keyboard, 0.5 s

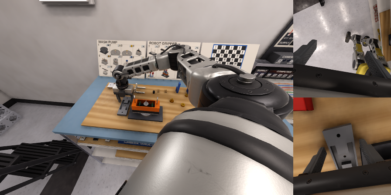R -135 467 440, 0 100 0, 99 0 -11, 76. L -423 112 -207, 0 100 0, 63 0 77, 110. Base. Head -51 45. Camera 499, 0 70 71, 100 0 0

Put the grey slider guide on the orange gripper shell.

R> f3 x40
